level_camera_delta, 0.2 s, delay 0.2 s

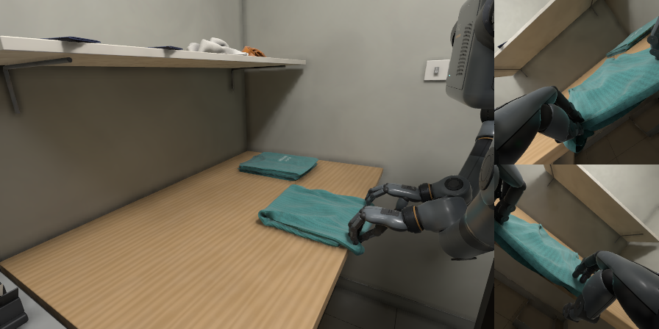R 422 439 825, -47 83 29, -70 -55 45, 51, tips 17 13 124, 27 80 125, 6 80 124, -16 80 121. L 294 430 658, -39 89 24, 75 46 -47, 0, tips 15 -40 124, 24 -54 126, 6 -54 126, -13 -48 121. Base. Camera 1251, -1 31 95, 100 3 0

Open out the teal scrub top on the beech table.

R492510505504500507499t500499500i500500500m500500500r500500500 L500500500t509459476i498528486m500515492r499500500 B500500500
